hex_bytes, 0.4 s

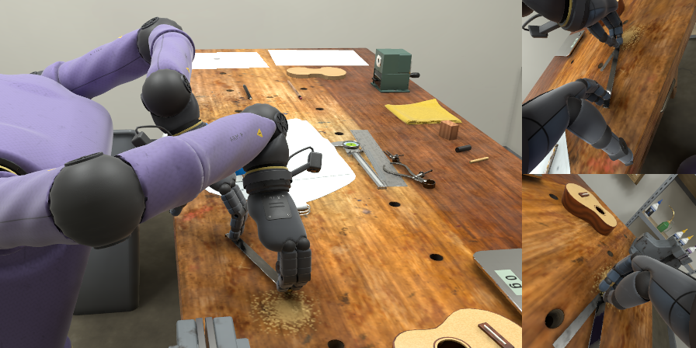R 49 470 721, 0 100 1, 25 0 -97, 0, tips 12 38 105, 26 48 107, 7 48 107. L -73 465 874, -15 99 5, -94 -15 31, 83, tips 17 11 104, 26 -93 106, 7 -93 106. Camera 1392, 1 40 91, 100 -3 0

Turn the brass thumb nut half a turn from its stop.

7F97FD7F5800800800FFF7F270D8538008AA83680087E8227FE7FF80880080080000080080080080080D80A800800800
